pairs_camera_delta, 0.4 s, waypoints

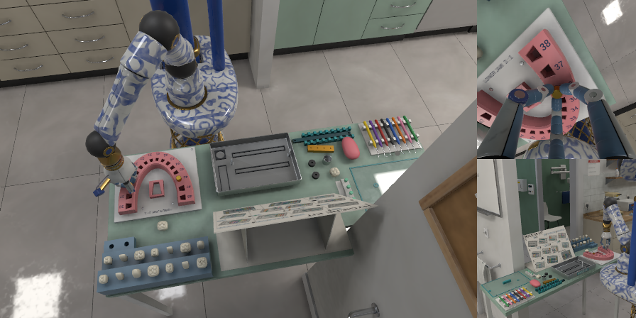R -362 84 1067, 0 49 87, -54 -73 41, 13, tips 0 -14 147, 13 7 146, -13 8 147. Base. Camera 1030, 0 -50 -87

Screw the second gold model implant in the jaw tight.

position x=-1 y=+0 z=+0 rotation rx=-0.3 ry=+8.1 rz=+14.6 grip=-13 thumb thumb_x=+0 thumb_y=+10 thumb_z=-5 index index_x=-12 index_y=-6 index_z=-6 middle middle_x=+12 middle_y=-8 middle_z=-7 | base forward=+0 left=+0 turn_left=+0.0
